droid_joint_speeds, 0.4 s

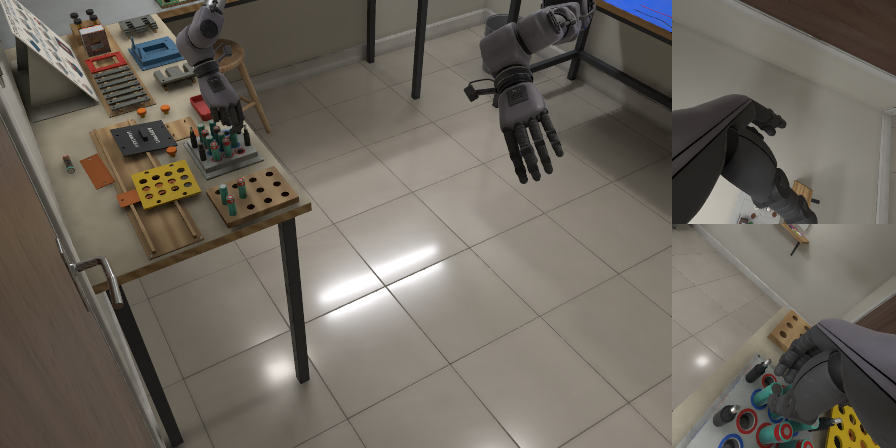R joints -32 41 93 84 -45 -81, 211 -403 886, 0 2 -100, 56 83 2, 22, tips 15 28 124, 22 65 126, 5 65 125, -11 40 65, -27 38 58. L joints -10 20 122 159 57 -169, 480 333 1126, 34 53 -78, -92 2 -39, 96, tips 15 12 123, 26 -105 124, 5 -106 125, -16 -106 122, -40 -102 103. Torso joints 706. Base. Camera 1366 306 1778, -68 -25 -69, -33 94 -2

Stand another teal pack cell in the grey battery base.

[0.23, 0.01, 0.17, -0.19, -0.43, 0.06, 0.77, 0.000, 0.000, 0.000, 0.000, 0.000, 0.000, 0.000, 0.000, 0.000, 0.000, 0.000, 0.002, 0.001, 0.000, 0.003, 0.00, 0.01, 0.00, 0.00, 0.00, 0.00, 0.00, 0.000, 0.000, 0.000, 0.000, 0.000, 0.000, 0.000, 0.000, 0.000, 0.000, 0.000, 0.000, 0.000, 0.000, 0.000, -0.001, 0.000, 0.000, 0.000]
